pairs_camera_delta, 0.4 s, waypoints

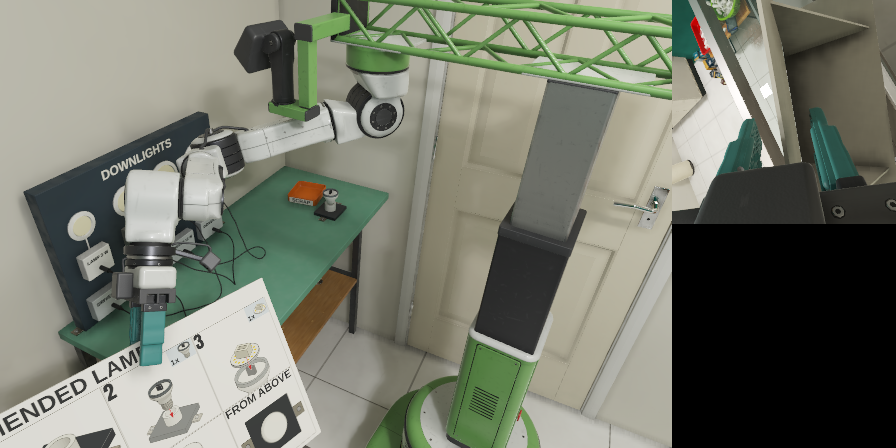R -270 183 679, -2 100 -8, -60 5 80, 44. Base. Camera 961, 2 -83 -55

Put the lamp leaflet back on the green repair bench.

position x=-1 y=+14 z=-1 rotation rx=-0.1 ry=+0.0 rz=+0.1 | base forward=+0 left=+0 turn_left=+0.0
